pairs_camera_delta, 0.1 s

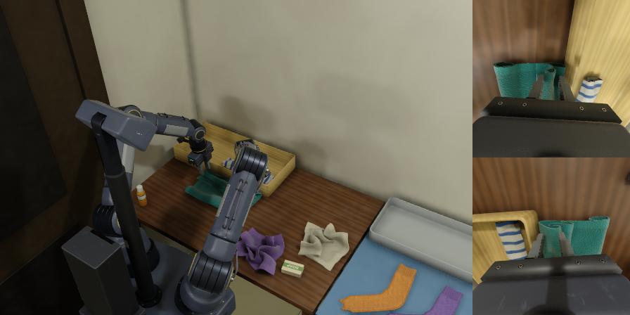R 63 125 1942, 13 70 71, -56 64 -53, 30. L -133 49 2055, 13 70 71, 56 -64 53, 30. Base. Camera 1376, -5 -78 -63

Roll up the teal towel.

R: position x=-3 y=-10 z=-12 rotation rx=-0.9 ry=-0.3 rz=+0.5 | L: position x=-2 y=-11 z=-12 rotation rx=-0.9 ry=-0.3 rz=+0.5 | base forward=+0 left=+0 turn_left=+0.0
